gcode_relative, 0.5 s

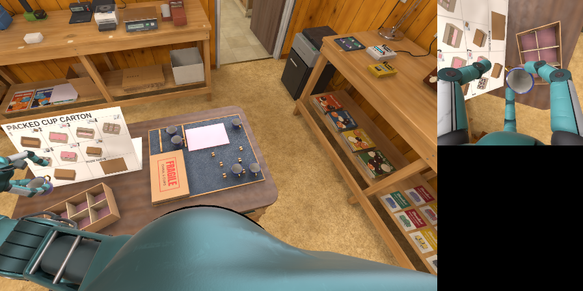R 448 458 282, 33 -17 -93, -83 42 -37, 60, tips 0 -44 152, 31 18 154, -31 18 154. Base. Camera 99 -16 811, 54 -13 -83, -23 -97 0

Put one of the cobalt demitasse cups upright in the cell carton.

G91 G1 X-0.1 Y0.6 Z-22.3 A0.0 B0.0 C0.0 S45.4
